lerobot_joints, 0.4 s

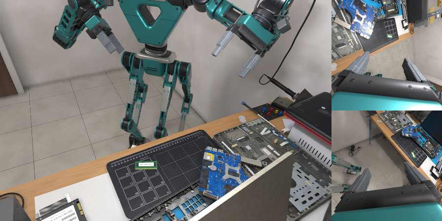R joints 43 28 -33 126 -106 87 -42, 384 -17 969, 16 72 -68, 89 20 41, 94. L joints 33 65 4 100 -90 93 37, 469 395 1031, 50 -41 -76, 19 -81 56, 94. Torso joints 135. Camera 1094 399 1319, -75 -23 -62, -31 95 4
{"right_j1.pos": 42.8, "right_j2.pos": 27.8, "right_j3.pos": -32.7, "right_j4.pos": 125.9, "right_j5.pos": -106.4, "right_j6.pos": 87.4, "right_j7.pos": -42.1, "right_grip.pos": 100, "left_j1.pos": 32.6, "left_j2.pos": 64.7, "left_j3.pos": 4.1, "left_j4.pos": 100.0, "left_j5.pos": -90.3, "left_j6.pos": 93.5, "left_j7.pos": 37.3, "left_grip.pos": 100, "t1.pos": 135.2}

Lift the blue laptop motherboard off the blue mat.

{"right_j1.pos": 42.6, "right_j2.pos": 27.9, "right_j3.pos": -32.7, "right_j4.pos": 125.9, "right_j5.pos": -106.5, "right_j6.pos": 87.3, "right_j7.pos": -42.2, "right_grip.pos": 100, "left_j1.pos": 44.8, "left_j2.pos": 60.0, "left_j3.pos": -17.9, "left_j4.pos": 88.7, "left_j5.pos": -103.3, "left_j6.pos": 94.4, "left_j7.pos": 60.6, "left_grip.pos": 100, "t1.pos": 135.8}
